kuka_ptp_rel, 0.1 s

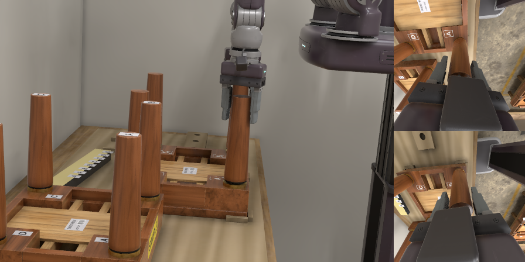R joints -35 20 43 106 0 11 119, 303 -22 1095, -1 0 -100, -100 -9 1, 56. L joints 19 24 35 121 -105 0 -20, 303 273 1094, 0 0 -100, -96 26 0, 56. Torso joints 967. Base. Camera 329 1748 1391, 5 -97 -22, -100 -6 6

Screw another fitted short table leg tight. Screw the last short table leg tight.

R: PTP_REL {A1 0.06, A2 -0.12, A3 0.10, A4 0.08, A5 0.54, A6 -0.19, A7 -12.62}
L: PTP_REL {A1 -0.09, A2 0.08, A3 -0.04, A4 -0.08, A5 6.40, A6 0.07, A7 5.67}
